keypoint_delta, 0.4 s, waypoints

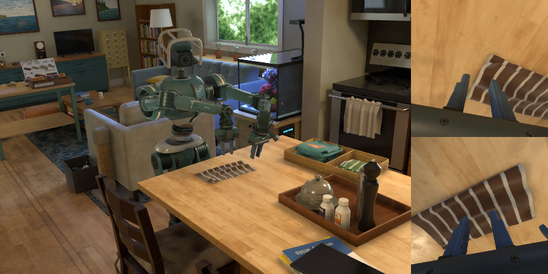R 74 756 1895, 1 99 -14, 95 4 30, 32. L 211 775 1884, -20 97 11, -73 -7 -68, 32. Base. Camera 843, -2 33 94, 100 5 0

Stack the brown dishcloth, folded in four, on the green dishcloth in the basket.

R564540574521493464510497487 L472523499508504502520504486 B500500500
